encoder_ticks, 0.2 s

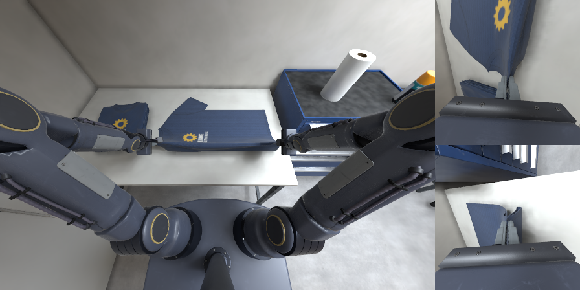R joints -2 19 -24 128 -48 -3 -67, 445 -309 929, 54 1 -84, -84 0 -54, 4. L joints 2 18 -21 127 -48 -2 -68, 446 318 930, 54 0 -84, -84 1 -54, 4. Torso joints 536. Base. Head 0 57. Camera 42 0 1536, 54 0 -84, 0 -100 0
2031,2261,1777,3500,1508,2015,1291,4,2074,2253,1811,3494,1506,2024,1272,4,536,0,0,2048,2048,2699

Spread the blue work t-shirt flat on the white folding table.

1948,2300,1649,3542,1550,1910,1249,0,1996,2287,1685,3535,1537,1921,1238,0,536,0,0,2048,2048,2699
